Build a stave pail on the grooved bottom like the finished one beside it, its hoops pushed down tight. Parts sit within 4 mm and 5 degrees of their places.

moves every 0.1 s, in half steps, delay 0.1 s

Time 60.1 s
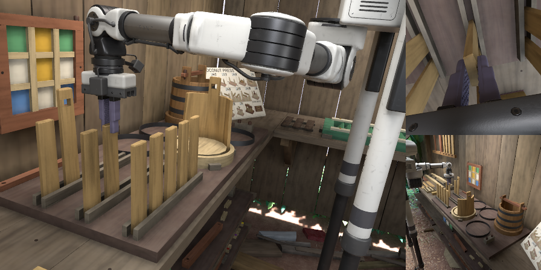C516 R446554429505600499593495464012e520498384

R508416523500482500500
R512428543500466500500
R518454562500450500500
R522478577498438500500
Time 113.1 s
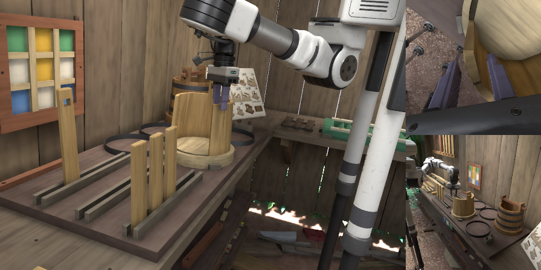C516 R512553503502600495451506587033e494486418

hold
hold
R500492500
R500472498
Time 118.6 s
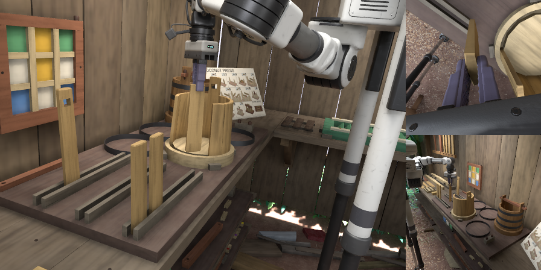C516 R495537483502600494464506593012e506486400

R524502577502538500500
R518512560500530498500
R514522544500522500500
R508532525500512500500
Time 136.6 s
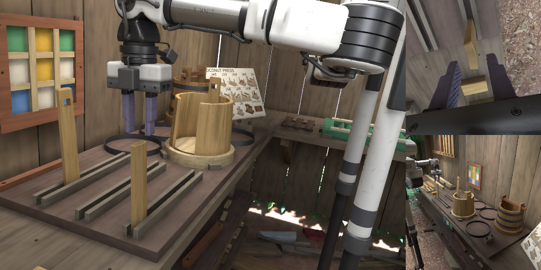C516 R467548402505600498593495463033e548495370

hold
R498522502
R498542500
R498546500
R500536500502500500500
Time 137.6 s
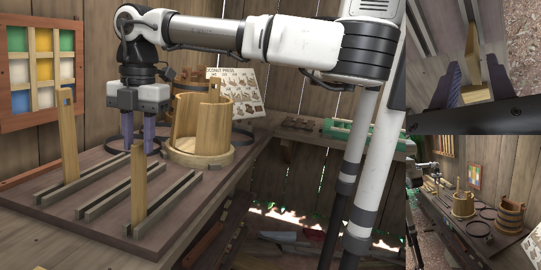C516 R467557402505600499593495463033e548500370

hold
hold
hold
hold
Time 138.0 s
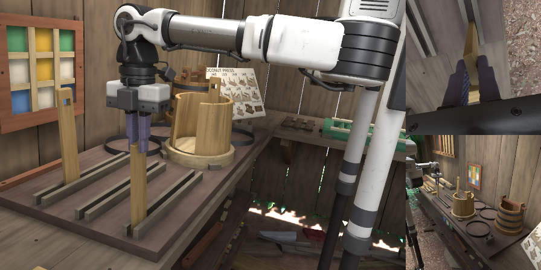C516 R467557402505600499593495463012e548500370

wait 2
R500476500
R500450502500502500500
R501426508498506500500
R504418522498512500500
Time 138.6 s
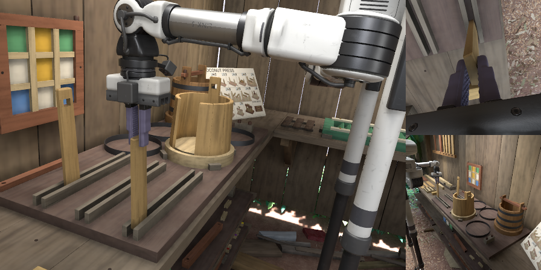C516 R467550402505600499592495462012e548495371

R507430547500524500500
R509452571500538500500
R513474592500550500500
R516490604500556498500
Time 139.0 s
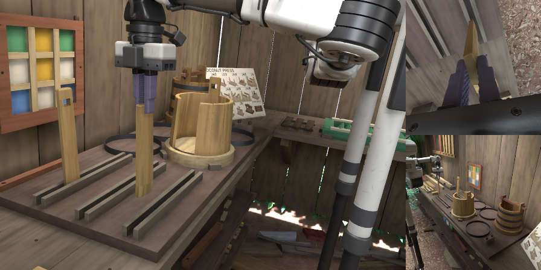C516 R469537413504600497583495444012e544490373

R515500608500558500500
R515502608500558500500e455472526
R517500610500560500500e453464531
R517498610500560498500e442482534
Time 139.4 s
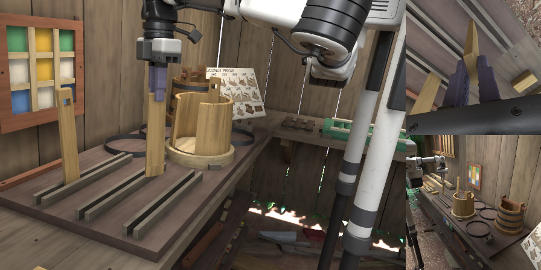C516 R472537436502600495552495415012e534485378

R517500608502560498500e436498536
R517502608502560500500
R517500608500560500500
R519500610500560500500
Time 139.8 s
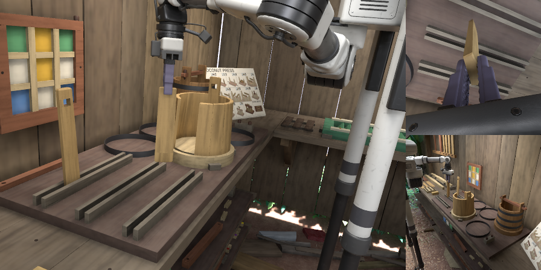C516 R476537459500600495510495401012e520485387

R517500610500562500500
R517500608502562500500
R517498608502562500500
R519498608500560500500
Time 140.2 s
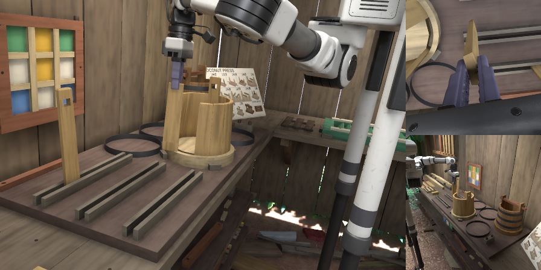C516 R479537482498600495466495406012e505486401

R516500598500556500500
R514504584500548500500
R510512565500538500500
R507522549500528500500
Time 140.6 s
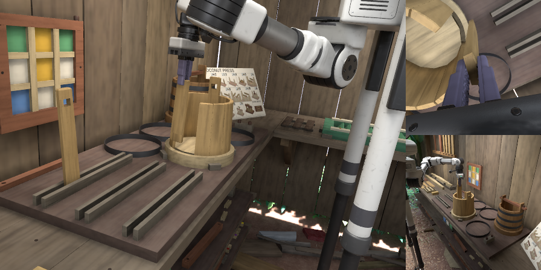C516 R483537501497600496433495426012e495487416

R503532526502516500500
R501534510
R502522500
hold
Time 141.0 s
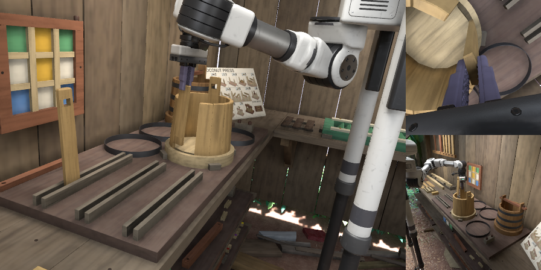C516 R483543506496600497426495433012e493490419

R500500500
hold
hold
R500504500
R502508502
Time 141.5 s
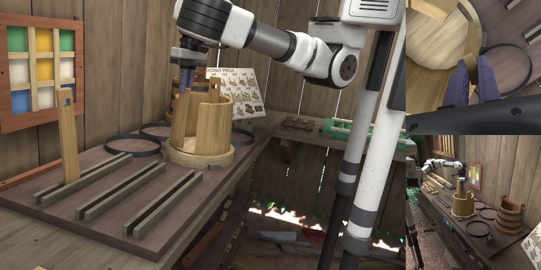C516 R483544507496600497426495433012e493490419

R502512502
R500512502
R498512502
R498510502
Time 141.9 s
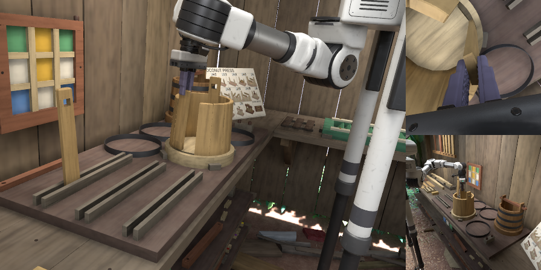C516 R484546507496600497426495433012e492491419

R498510502
R500510500500500500500
R500512500
R500512500
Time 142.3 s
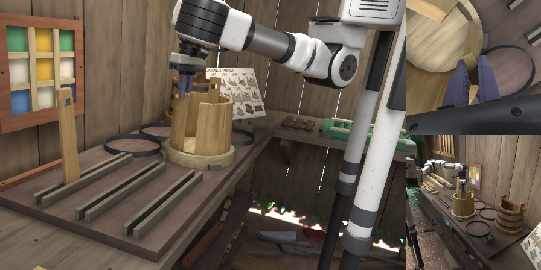C516 R483549507496600497426495433012e492492419

R500512500
R500512500
R500512500
R500510500
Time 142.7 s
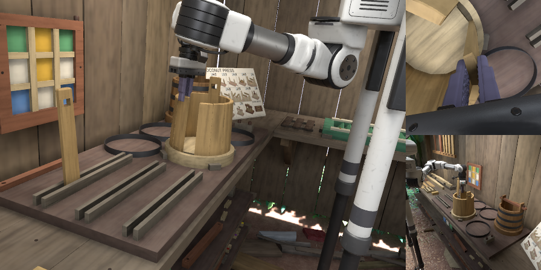C516 R483551507496600497426495433012e492494419

R500510500
R500510500
R500508500
hold
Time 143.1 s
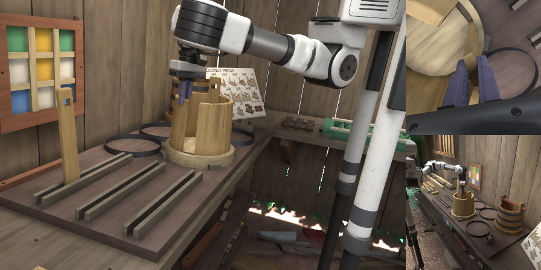C516 R483553507496600497426495433012e491495419

hold
R500502500500500500521
hold
hold
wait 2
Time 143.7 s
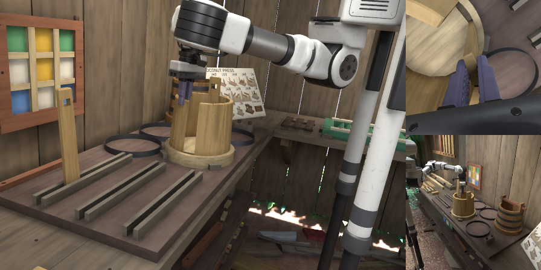C516 R483554507496600497426495433023e491495419

hold
hold
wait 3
R498486500
R498466500
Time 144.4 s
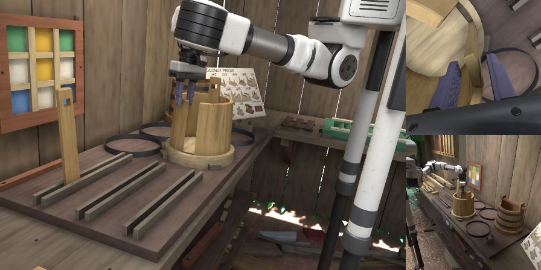C516 R483554507496600497426495433033e492494419

R493452493500492500500
R484448482500474500500
R465454464500458500500
R443466444500448500500
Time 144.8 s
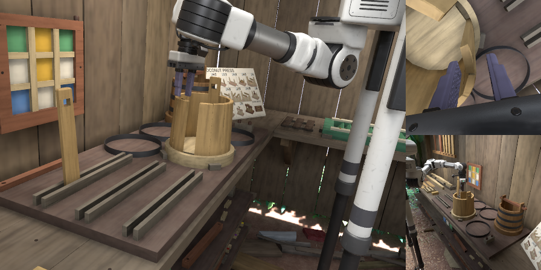C516 R481544505496600496435495424033e494489417

R427476428500440500500
R419478422498436500500
R418478419498436500500
R418478419500436500500
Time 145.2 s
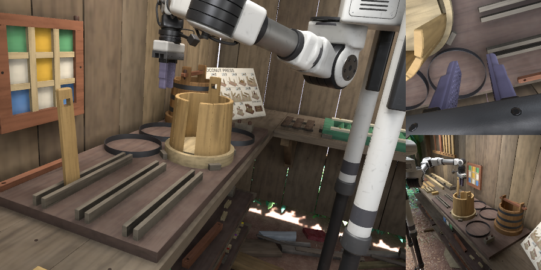C516 R468539492499600495467495406033e498487410

R418478417500436502500
R418478417498436502500
R418478419498436500500
R417478421498436500500
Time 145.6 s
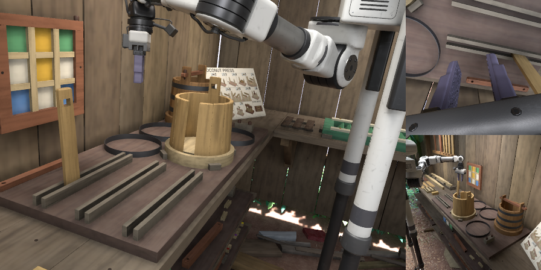C516 R448534472502600494519494402033e502484405

R418480419498436502500
R418478419500436502500
R417478421500436502500
R419480424498438500500
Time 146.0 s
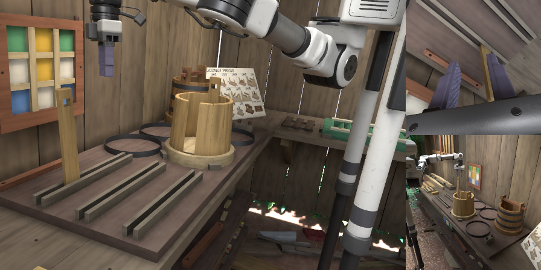C516 R431529455505600495562494422033e501483408

R430488435498442500500
R447500450500450502500
R465516468500460502500
R482530484498470500500
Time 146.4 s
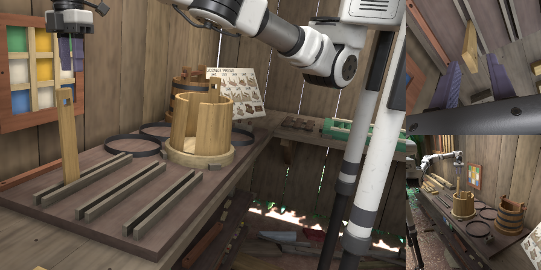C516 R418528442507600497588493452033e497484414

R492528495498482500500
R496516500
R498502500500498502500
R500500500
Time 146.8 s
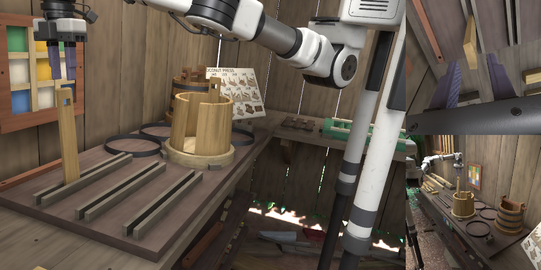C516 R416532441507600497592492463033e496486414

hold
hold
hold
R500524500
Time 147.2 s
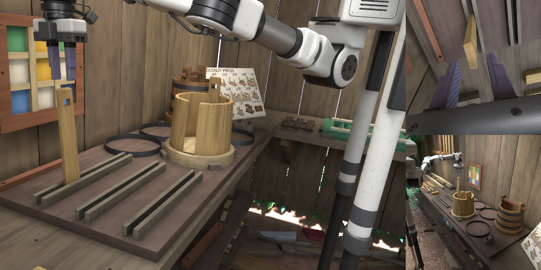C516 R416532441507600497593493463033e496485414

R500546500500500498500
R500554500
R500544502
R502524500
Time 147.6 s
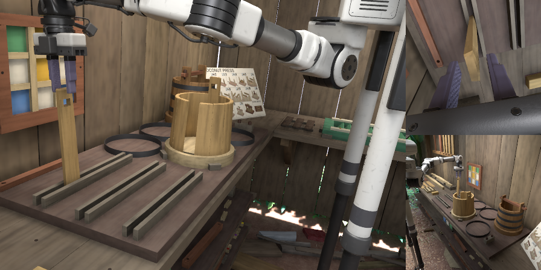C516 R416542441508600497592492463033e496490412

R500508500
hold
R500500502500500500467
hold
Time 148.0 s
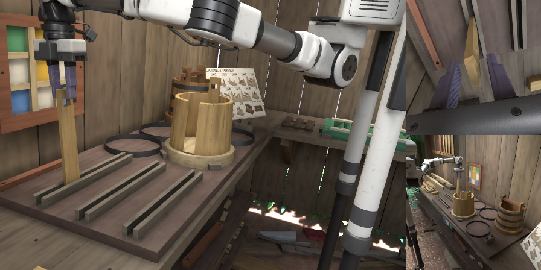C516 R416543441508600497593492463033e496490412

R500500500
hold
hold
hold
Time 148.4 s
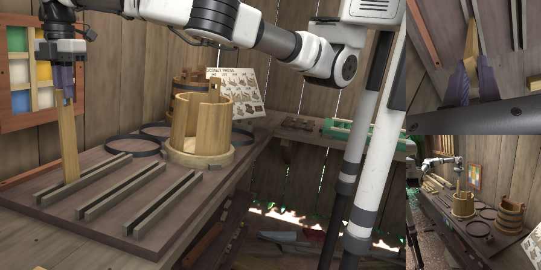C516 R416543441508600497593492463012e496490412

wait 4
R500502500
hold
hold
R500480500
R502454500
R509426507500506500500
R519416514500512500500
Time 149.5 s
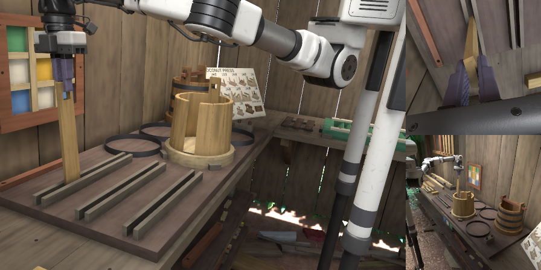C516 R417535442508600497592492462012e497487413

R539428528500522502500
R558450540502532502500
R575472554502542502500
R584490561502548502500
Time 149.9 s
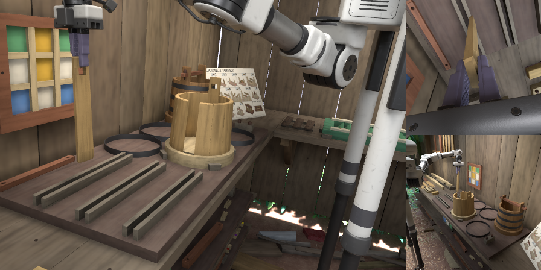C516 R428523450505600497582494442012e502480408

R588500565502552500500e529486469
R588500569502554498500
R585500571500554498500
R586500569500554498500
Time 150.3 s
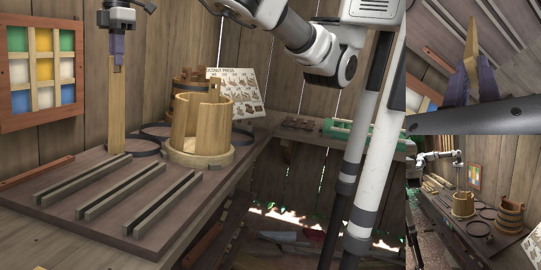C516 R446523464503600496554495416012e507477403

R588500569500554498500
R588500569500554500500
R588502569500554500500
R588502569500554498500
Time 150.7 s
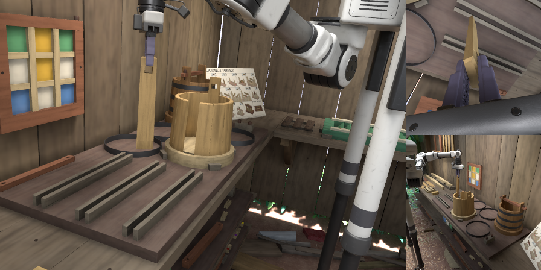C516 R461523476500600495523495403012e507477403

R588500569500554498500
R586500567500554498500
R577500558500548498500
R565502549500540498500
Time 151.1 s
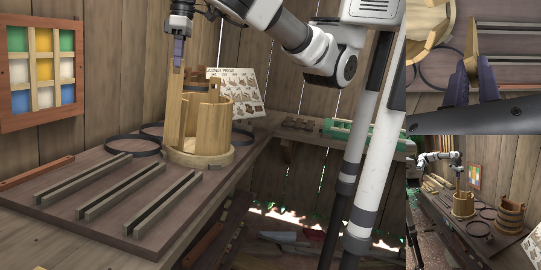C516 R481523492499600494480494402012e503478408

R551512537500532500500
R539522530500524500500
R522532516500514498500
R507534507
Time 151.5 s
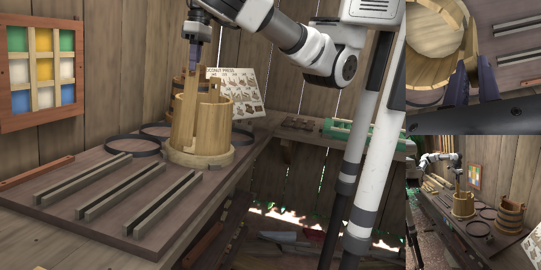C516 R490527498498600495463494407012e499480412

R500522500
R500508500
hold
hold
hold
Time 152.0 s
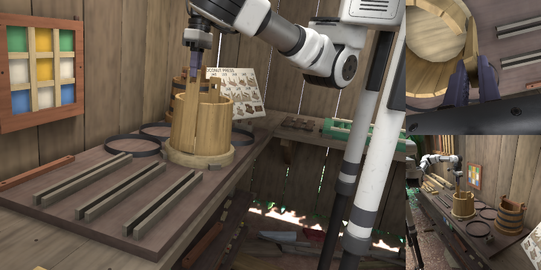C516 R490530498499600495462495407012e499481412

R502500504
R503502508
R503504510
R501504510
R503504510e499492508
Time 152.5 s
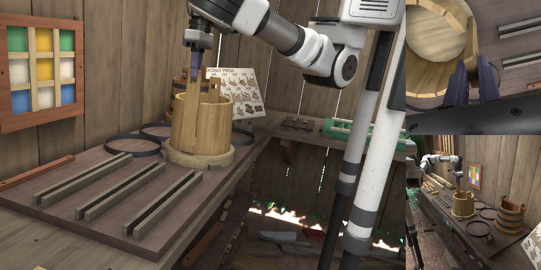C516 R491531500499600495463495407012e498481414

R503504510
R503502510
R501502508
hold
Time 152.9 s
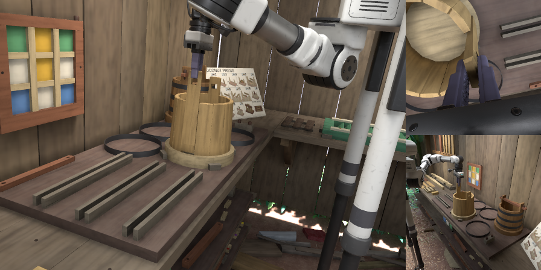C516 R491531502499600495463495407012e498480416

R500500500502500502500
hold
hold
R500500502
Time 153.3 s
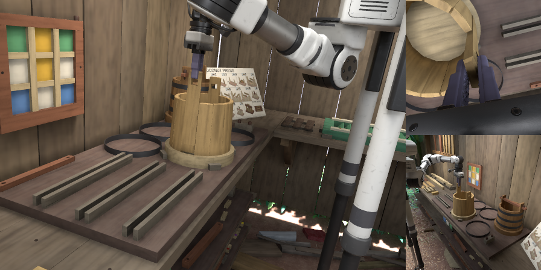C516 R491531502498600495463495407012e498480415

R500504502
R500508502
R500510502
R500510502
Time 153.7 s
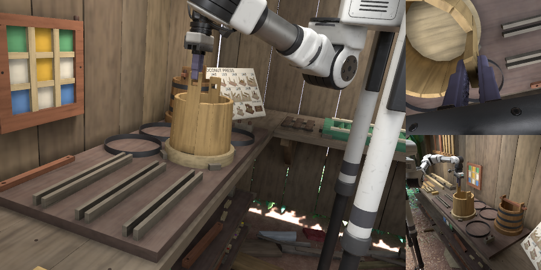C516 R491532502498600495463495407012e497480416

R500510500
R500510500
R500510500
R500510500
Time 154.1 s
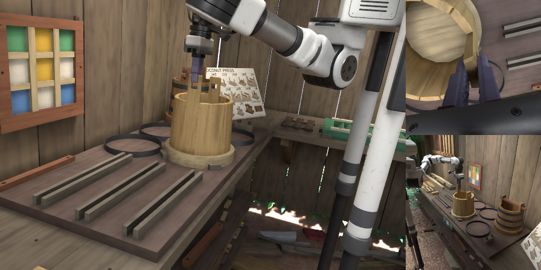C516 R491535502498600495463495407012e497482416

R500512500
R500512500
R500510502
R500510502
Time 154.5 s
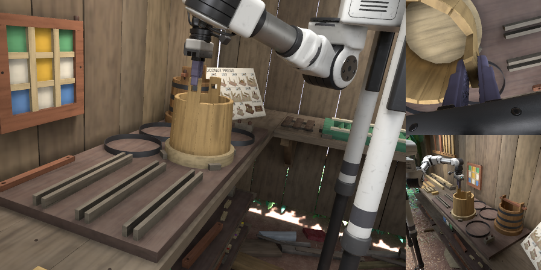C516 R491537502498600495463495407012e497483415

R500510500
R500510500
R498508500
hold
